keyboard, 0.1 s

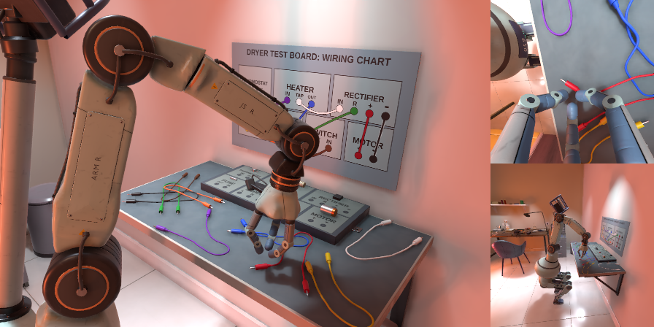R 53 452 654, -19 98 -4, 96 19 22, 14, tips 0 -16 145, 13 8 145, -13 8 145. Base. Camera 505, 0 36 93, 100 -1 0

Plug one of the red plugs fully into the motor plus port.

> a2 f7 x4
